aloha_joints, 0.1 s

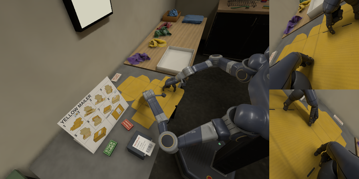R joints 41 71 -91 103 46 -65 43, 507 -79 16, 1 -1 -100, 91 40 1, 52, tips 11 1 124, 16 92 125, 6 43 74, -10 40 66, -22 39 60. L joints 37 71 -82 74 83 -56 -23, 586 103 16, 2 -2 -100, -59 81 -3, 96, tips 15 9 122, 21 -106 124, 5 -104 125, -13 -107 122, -28 -104 102. Torso joints 477. Base. Camera 250 651 834, 46 -52 -72, -80 -59 -8
[0.650, 1.246, -1.426, 1.299, 1.457, -0.981, -0.393, 1.00, 0.015, 0.009, 0.122, 0.021, -0.106, 0.124, 0.005, -0.104, 0.125, -0.013, -0.107, 0.122, -0.028, -0.104, 0.102, 0.707, 1.232, -1.586, 1.796, 0.800, -1.132, 0.747, 0.54, 0.011, 0.001, 0.124, 0.016, 0.092, 0.125, 0.006, 0.043, 0.074, -0.010, 0.040, 0.066, -0.022, 0.039, 0.060, 0.477, 0.000, 0.000, 0.000]

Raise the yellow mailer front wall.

[0.654, 1.234, -1.430, 1.291, 1.457, -0.976, -0.411, 1.00, 0.012, 0.007, 0.123, 0.021, -0.106, 0.124, 0.004, -0.101, 0.126, -0.013, -0.107, 0.122, -0.028, -0.104, 0.102, 0.712, 1.210, -1.604, 1.801, 0.770, -1.121, 0.771, 0.55, 0.030, -0.001, 0.125, 0.015, 0.091, 0.125, 0.006, 0.043, 0.074, -0.010, 0.040, 0.066, -0.022, 0.039, 0.060, 0.476, 0.000, 0.000, 0.000]
